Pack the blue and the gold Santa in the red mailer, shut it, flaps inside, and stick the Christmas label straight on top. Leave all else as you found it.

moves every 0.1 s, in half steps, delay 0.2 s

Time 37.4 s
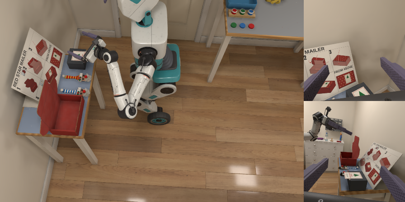C565 R416835583473507404404502527128e479890641 L402819487421529554551483584128e477844394

hold
B499500502
B498500507
B496500513
B494500520
B492500527
L502500499 B490500534
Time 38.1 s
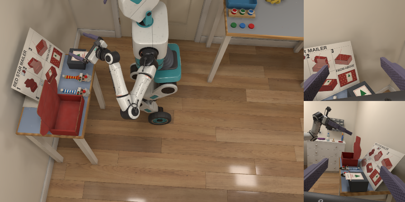C565 R416835581476507403403502524128e478890640 L405819484420529552549483586128e481844393

R499500498 B488499540
L502500499 B486499546
B485499551
B483499557
B482499561
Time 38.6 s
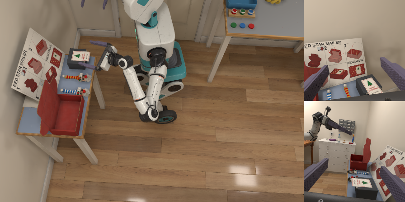C565 R415835566491507401400502509128e468890635 L419819468413529539536483592128e506844390

R502500499 L502500499 B481499566
B479499570
B478499573
B477498576
B477498578
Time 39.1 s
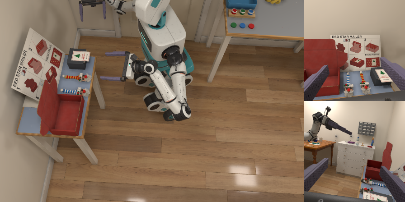C565 R420835540516507402401502484128e454890621 L448820447406529516511483598128e550844393

B476498580
R500498500500500500500 B476498582
B476498583
B476498583
B475499582
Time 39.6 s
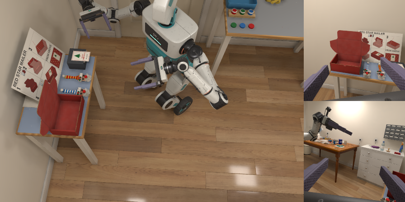C565 R433834513546507411411502454128e441890601 L488819433405529487481483597128e602844412

B476499581
B476498580
B477498578
B478498575
B479499572
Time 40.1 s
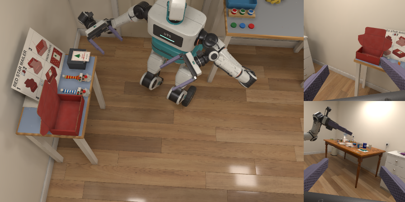C565 R455835490571507430430502429128e435890576 L532820431414529458452483586128e647844447

B479499569
B480499565
B482499560
B484499555
L499500498 B486499550
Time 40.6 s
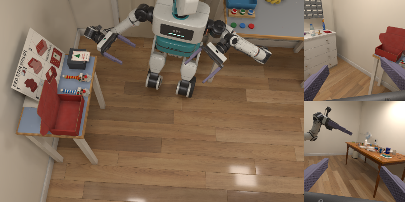C565 R478834478587507451451502413128e436890554 L568819441428529436431483570128e675844488

R498500501 B487499544
B488500538
B490500532
B493500526
L497500500 B495500519
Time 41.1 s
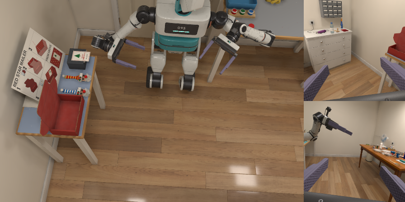C565 R494834473594507467467502406128e440890540 L589819452440529425420483557128e687844519

R497502500 B496500512
L499500498 B498500505
L499500498 B503500501
B510500500
B517500500
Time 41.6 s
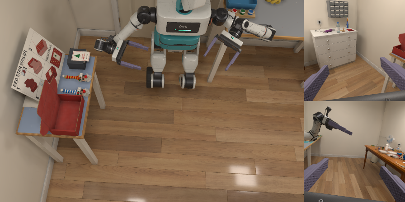C565 R499835472596507472472502404128e442890535 L595819456445529422417483553128e690844529

B525500500
B533500499
B539500499
B545500500
B551500500
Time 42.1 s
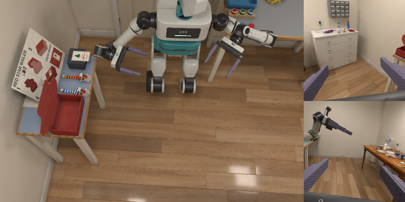C565 R499835459596507472471502404128e442890525 L595819443444529422417483553128e690844518

B556500499
B561500499
B564500499
B567500499
B568500499
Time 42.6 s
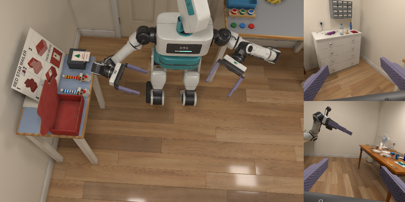C565 R498835432596507471471502404128e442890496 L594819416444529422417483553128e689844488

B569500499
B570500499
B569500499
R500500500 B567500499
B565500499
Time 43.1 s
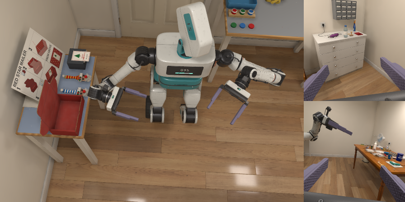C565 R497835390595507471471502404128e441890458 L593819374444529422417483554128e689844450

B561500499
B557500499
B552500500
B547500500
B540500499
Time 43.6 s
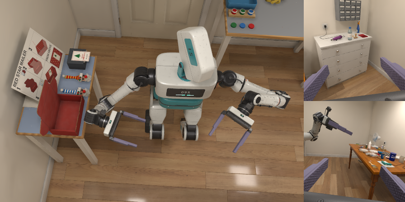C565 R497835356595507471471502404128e441890423 L592819339444529423417483554128e688844414

B534500499
B527500500
B519500500
B511500500
B504500499
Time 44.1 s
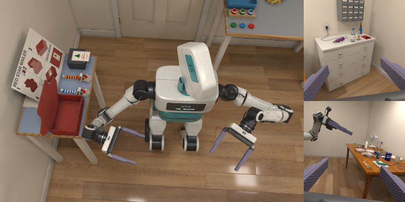C565 R496835336595507471471502404128e440890402 L592819320443529423418483554128e688844392

B501500496
B502500491
B504499485
B505499479
B506500473
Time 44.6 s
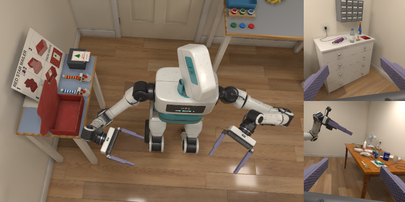C565 R495834336595507469469502405128e440890401 L590819317442529423418483555128e687844388

R498500501 B507500467
L499500498 B509500462
L497500500 B510500456
B511500451
B512499447
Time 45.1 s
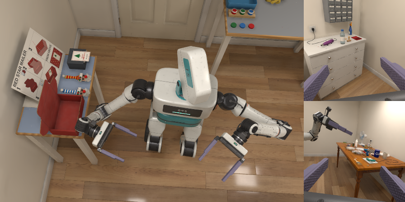C565 R484835340591507459459502409128e437890410 L577819311434529430425483564128e681844369

B513499442
L497500500 B513499437
B514499434
B515499431
R498500501 B516499427
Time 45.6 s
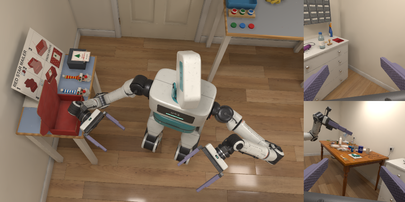C565 R463835352578507438438502421128e434890429 L546819301420529448442483580128e663844337

R498500501500502500500 B516499424
B517499422
B517499420
B518499418
B518498417
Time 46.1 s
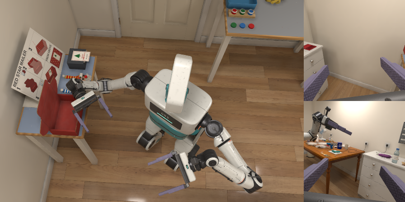C565 R442835373557507418418502443128e437890455 L508819301408529473468483593128e631844302

B518498417
B518499417
B518499417
B518499417
B518499418
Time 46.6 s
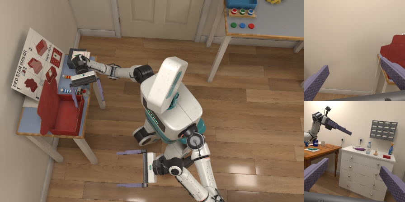C565 R429835399531507405405502469128e449890482 L471819311404529501496483598128e584844275

B518499420
B517498422
B516498424
B516499427
B515499430
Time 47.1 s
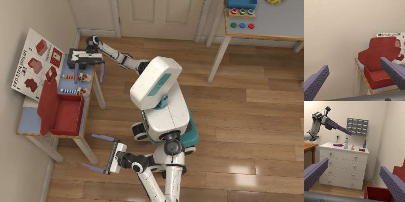C565 R423835433497507400400502503128e468890503 L433819336410529533529483594128e532844264

R500500497 B514499434
B513499438
B513500442
R500500500500498500500 B512500446
B511500451
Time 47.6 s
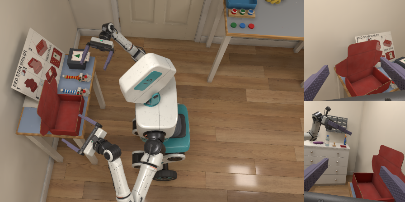C565 R427835459471507404404502529128e488890515 L411819363422529555552483584128e488844268

R500500500 B509499456
L502500499 B508499461
B507500467
B506500473
R500500497 B505500478
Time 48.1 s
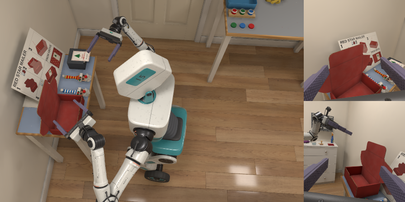C565 R432835475457507410410502543128e504890520 L402819382431529567565483574128e458844277

B504500484
R499500498 L500500497 B502500490
hold
hold
hold
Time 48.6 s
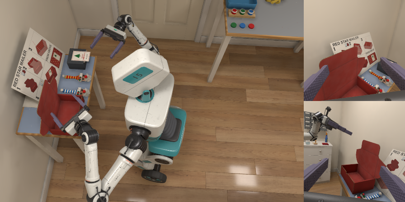C565 R435835481450507413413502550128e510890521 L398819391437529572571483569128e447844282

hold
hold
L498514517494508499494
L496532537489516499484
L500552551483522498500
L510564559479524499474
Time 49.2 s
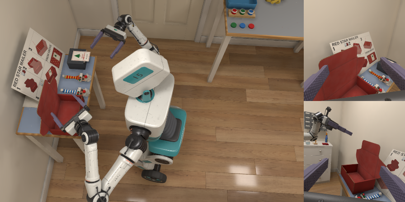C565 R435835481450507413413502550128e510890521 L398820391437529572571483568128e446845283

L511568564477526498500
L508568563477528498490
L507568562477528498500
L507566562477528498490
L507566562477528498500
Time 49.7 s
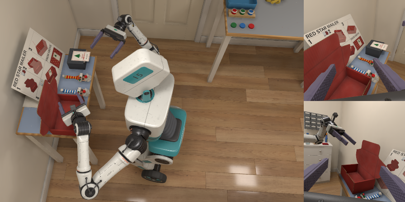C565 R435835481450507413413502550128e510890521 L399838409457546578586494551092e433850295

L508566561477528498490
L507564559477528498500
L506564557477528498490
L504566559479526499500
L504566559479526499490
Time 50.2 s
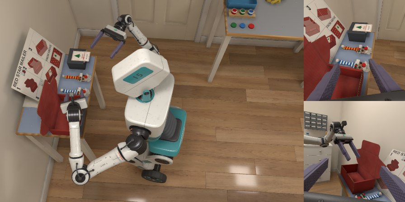C565 R435835481450507413413502550128e510890521 L401856426480564574597500526072e422854313

L506564557476526499500
L506562555477526498494
L505554547482522500500
L502542534487518500500
L502520519493510501500
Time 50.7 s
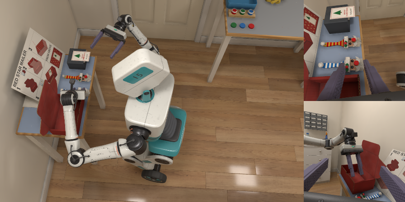C565 R435835481450507413413502550128e511890521 L402872440498578563600501502046e415854334

L499504506
L500500500
hold
L500502500500498500490
L498514504
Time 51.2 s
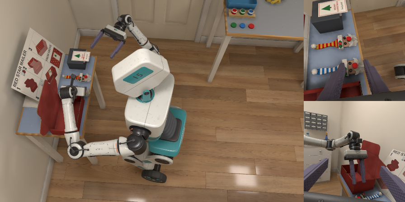C565 R435835481450507413413502550128e510890521 L402880447505583555600500491046e414853342

L496532508500498500486
L497550515
L499558521
L501560520
L501554517
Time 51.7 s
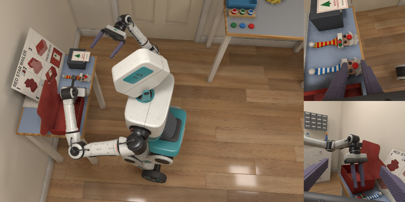C565 R435835481450507413413502550128e510890521 L402886449504583555600500492032e415857343

L501542514
L500528510
L501514504
hold
hold
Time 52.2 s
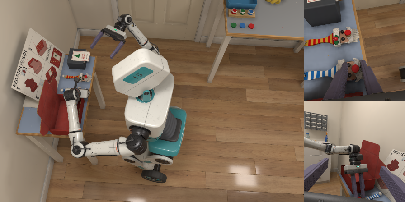C565 R435835481450507413413502550128e510890521 L402899453504583556600500492032e417863345

L500500500500500500468
hold
hold
hold
hold
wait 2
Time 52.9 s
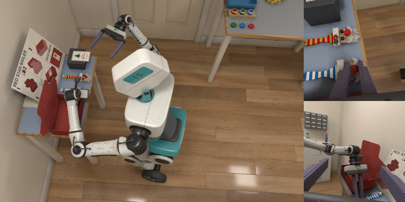C565 R435835481450507413413502550128e510890521 L402900453504583556600500492019e417863345

hold
R493508501504496499496 L499478493
R487518500509492498489 L500456490500498500500
R482526500513490497500 L512444506500486500500
R476532499516488497494 L524440527500474500500
R474534500519486498500 L529446536500468500500
R473534502519486498493 L525454534500466500500
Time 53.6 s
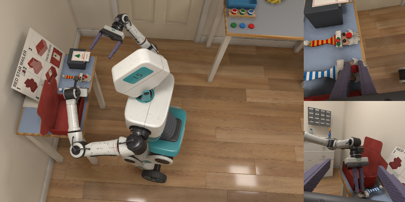C565 R433838481455513412411500545117e508887523 L403892453502583556600500497018e416859345

R474534503517488496500 L514458514500464500500
R474534503517488496493 L504460492500464500500
R474534500519486498500 L492462471502464499500
R474532500519486498494e469468510 L482464456500464500500
R473532502519488498500e477464513 L478472451500464500500
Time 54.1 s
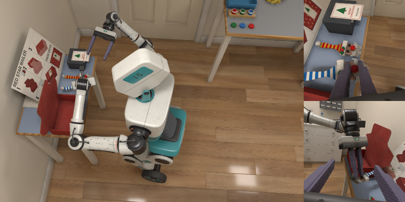C565 R426848481468529410405496532097e499880526 L408879458483583553596500529018e414851352

R475534505519488498493e477462513 L474476452500464500500
R474534503517488496500e475462510 L473484455499464498500
R474532503517488496493e472460507 L474490459497464500500
R475532505519486498500e470464501 L475496463498464501500
R475534505517486499493e467468498 L475500466500464500500
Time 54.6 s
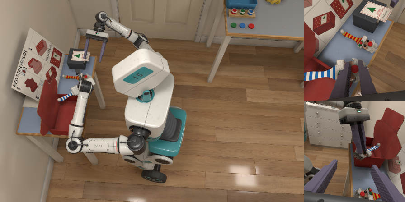C565 R419856482480544412402494519084e491870529 L402872446468583546582500558018e413846347

R474534503516488497500e466468497 L475502469500464500500
R474532503519488498494e465466495 L475504469498464501500
R474532503519486498500e462462492 L476506471498464501500
R473532504519488498493e464466488 L477508472500464500500e497486505
R474532506519488498500e465468485 L479508474500464500500e498472504
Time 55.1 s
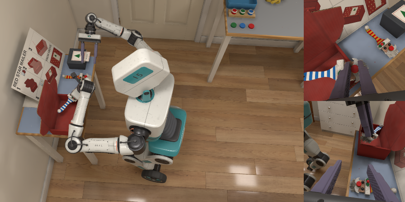C565 R411866482494559420400495503064e481861528 L395871436453583531554500584018e413844347

R474534506519486498493e463464483 L479508474499466498500e498466504
R473534504519486498500e460466479 L479508474499466498500e498466504
R474532506517488499496e461468478 L480508472500466500500e504468505
R478526505514490499500e471472480 L483506475500470500500e502468506
R483518504512492498500e476478483 L486504483500476500500e499468506
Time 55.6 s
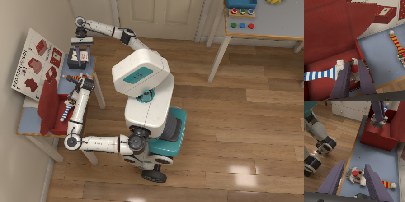C565 R404875484506572431401498489050e471851523 L389874428446583513523500597018e413837348

R491510502507496499500 L492502491
hold
L502500499500500500500
L500500500
R499502498500500500490 L500502500
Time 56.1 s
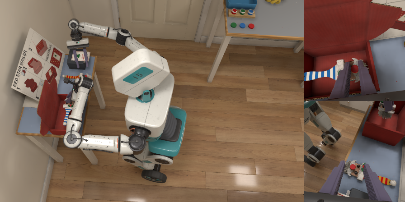C565 R400880484511578438402500482046e465846519 L386875424444583503505500600018e413832348

R501516494 L500518500e500496497
R503532487500502500486e513508510 L500538500e502494496
R503548482 L498558501e499510496
R504556479 L501572502
R504560479 L500576500500500500500
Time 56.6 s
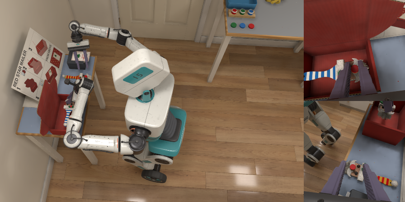C565 R401883483511578438401500483032e466848520 L386879424444583503505500600018e413831348

R504554479 L500568500
R503542482 L500550500
R501528489 L500532500
R502514496 L502514499
hold
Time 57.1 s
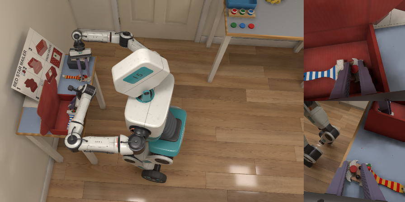C565 R402898477511578438401500483032e469855521 L386897424444583503505500600018e413840348

hold
R500500500500500500468 L500500500500500500510
L500500500500500500509
hold
hold
hold
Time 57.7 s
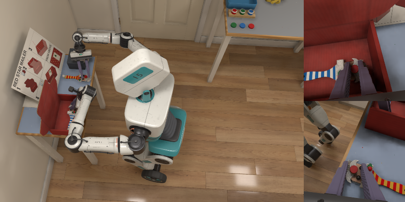C565 R402900477511578438401500483032e469856521 L386899424444583503505500600020e413841347

hold
hold
hold
R498478507 L508474501
R496458511500504500500 L516448497500502500500
R489446493500514500500 L513430481500510500500
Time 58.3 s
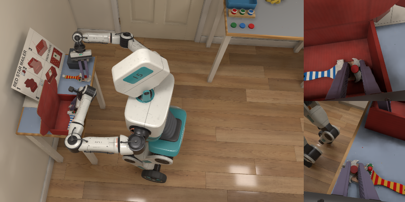C565 R402899477511578438401500483018e469856521 L386898424444583503505500600027e413841347

R485446469500526500500 L501426463500520500500
R481452451500532500500 L490434449501528502500
R481460446498534501500 L482448443501534502500
R480466444498536501500 L476454439501536502500
R480470444498536501500 L476452439501536502500e535486391
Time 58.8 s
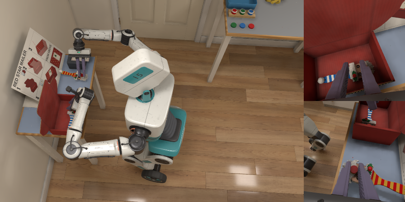C565 R398886470498578438400500504018e471852523 L387880415445582513522499597027e414833335

R482470443498534501500 L476450439501536502500
R483472441499536498500 L473450439501536502503
R482476440499536498500 L472450437501536502500
R482480437498536501500 L469448437501536502500
R484482436498536501500 L465444438501536502500
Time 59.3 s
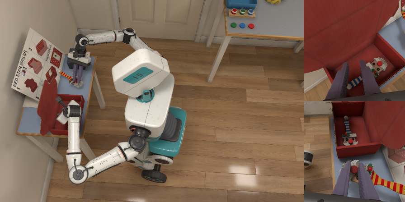C565 R393878454477578442407500537018e473851525 L380867398452581533554499584027e424831307

R486488432500534500500 L462442438501536502500
R486494429500534500500e467478475 L461444436500536503500
R487498428500536500500 L459448438501536504500
R485498427498536501500 L458458442503536503500
R478500425497536500500 L456474446501536502500
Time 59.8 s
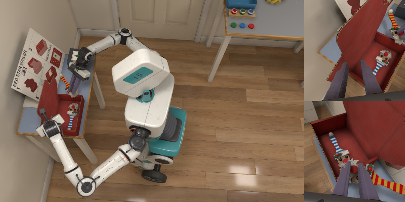C565 R390875437460578452423500563018e467847520 L372853382463580547577499563030e434831294

R473502426499536498500 L460504460500530503500
R471500426500536500500 L467526475500522503500
R465500425500536500500 L481522487500512503500
R459498425500536500500 L493508495
R458498426500536503500
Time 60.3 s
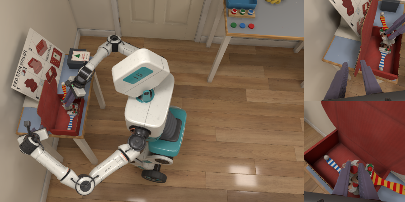C565 R383874414445578469451500587018e452842503 L361850369478579558593499537030e432832296

R456500427500536503500
R461500439498530501500
R472498453500522500500
R485498476500512500500
hold
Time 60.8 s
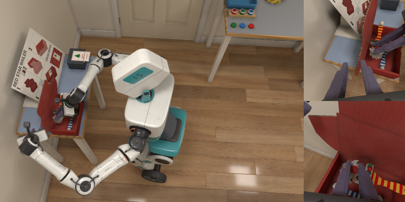C565 R372874395438578488481500598018e442837474 L360850369478579558593500536030e432833296

hold
hold
R500520500 L500500500
R502540499
R500560500
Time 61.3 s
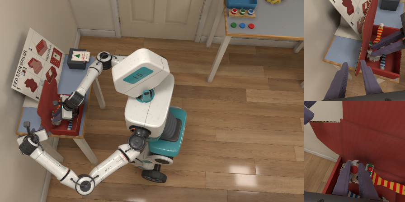C565 R371875393438578490484500599018e442836468 L360850369478579558593500536030e432833296

R500574500
R500576500
R500566500
R500550500
R500532500500500500510
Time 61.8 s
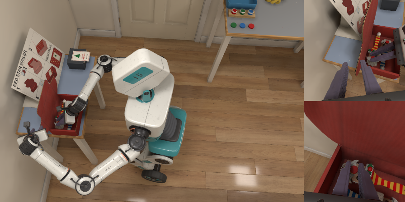C565 R371893393438578490484500599018e442845469 L360850369478579558593500536030e432833296

R500516500500500500509
hold
hold
hold
hold
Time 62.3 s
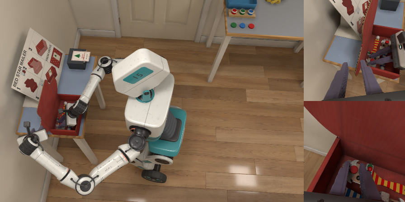C565 R371899393438578490484500599027e442849469 L360850369478579558593500536030e432833296

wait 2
R510474502
R521448506
R528432521500492500500
R530426540500484500500
R530430558500476500500
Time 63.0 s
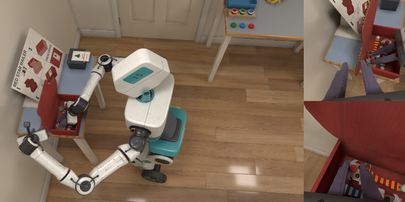C565 R374891394438578489483500599027e442846471 L360850369478579558593500536030e432833296

R527438571502468499500
R519440577502464499500
R509440578502464499503
R499440575500464497500
R491438574500464497500
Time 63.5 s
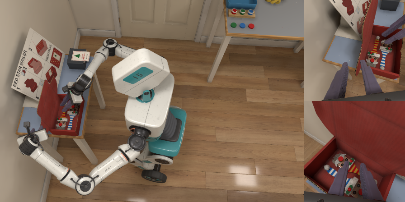C565 R380873412443578473457499590027e448839494 L360850369478579558593500536030e432833296

R484436575502464499500
R480438573500464500500
R476440571500464500500
R471444572502464499500
R466454572502464499500
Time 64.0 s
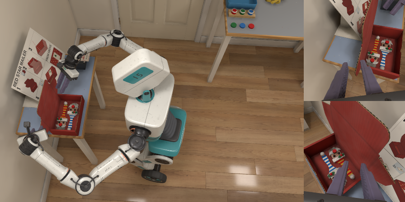C565 R376856433456578456429500571030e456835508 L360850369478579558593500536030e432833296

R462468567501466502500
R459496551501476502500
R463520533503484500500
R477522516
R491510505501500502500
